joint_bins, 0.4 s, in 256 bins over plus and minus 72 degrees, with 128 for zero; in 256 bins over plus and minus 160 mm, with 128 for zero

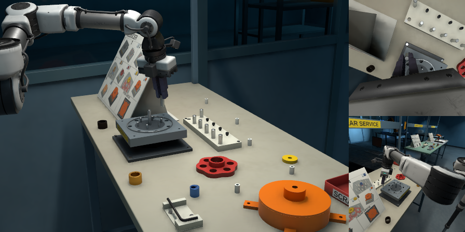R joints -79 108 87 112 -96 -81 -69, 699 194 132, 18 13 -98, 57 -82 -1, 11. Torso joints 621. Base. Camera 266 -966 490, 36 87 -33, 92 -39 -3

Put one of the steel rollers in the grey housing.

122 123 124 140 131 124 121 15 128 128 128 128
